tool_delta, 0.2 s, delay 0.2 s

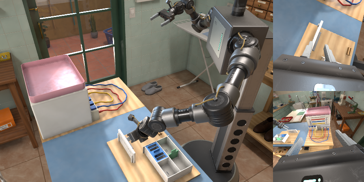R 145 537 1604, -79 31 -53, -58 -10 81, 110. L -23 866 803, -38 80 47, 78 0 62, 38. Camera 1010, 0 58 81, 100 0 0

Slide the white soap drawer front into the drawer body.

R500500500 L513482517488499516500
